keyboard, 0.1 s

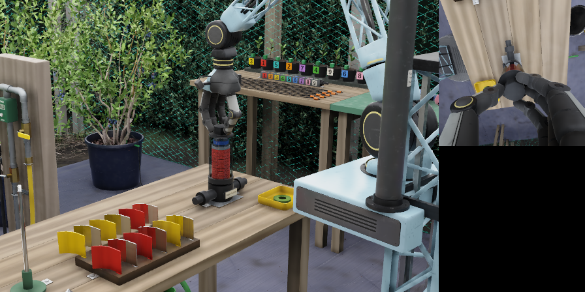R 11 502 1922, -1 100 0, -60 -1 80, 39, tips 0 -26 175, 30 16 175, 0 36 179, -30 15 175. Camera 745, 0 28 96, 100 0 0

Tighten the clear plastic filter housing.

> a1 s1 e10 x15
